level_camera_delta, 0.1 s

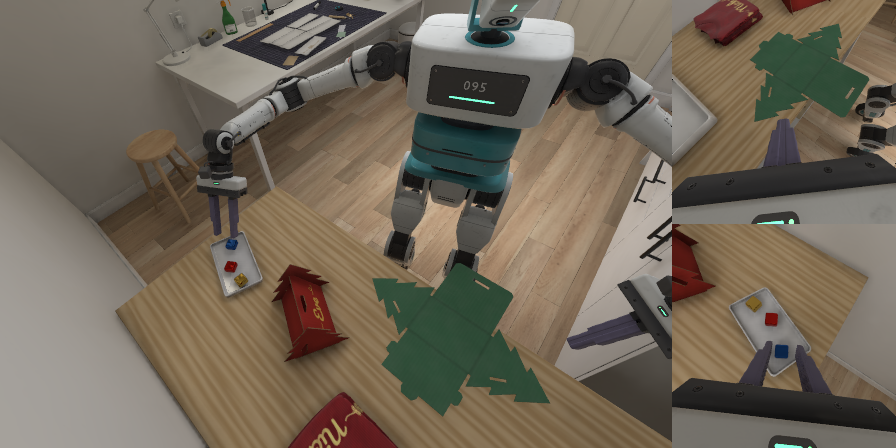R -385 707 554, -13 86 -50, -97 0 26, 44. L 419 668 201, -56 83 -3, -6 -1 100, 0. Base. Camera 775, -7 78 62, 100 9 0

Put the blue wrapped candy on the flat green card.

R500507501500500500500 L501504500500500497500 B500500500
